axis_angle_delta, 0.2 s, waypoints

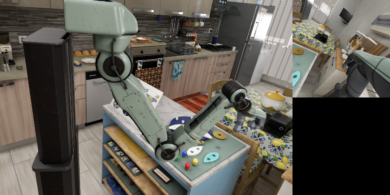R 672 1 327, 17 3 -99, 97 17 17, 35, tips 21 19 135, 21 93 136, 8 52 89, -13 48 80. Base. Camera 48 -690 812, 19 88 -43, 98 -16 11

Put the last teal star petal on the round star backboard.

position: 0.0 0.0 0.0; rotation: -0.28 -0.96 0.00 0.1; gripper: 3.5; thumb: 0.0 0.0 0.0; index: 0.0 0.0 0.0; middle: 0.0 0.0 0.0; ring: 0.0 0.0 -0.1
base: 1.5 0.1 5.8
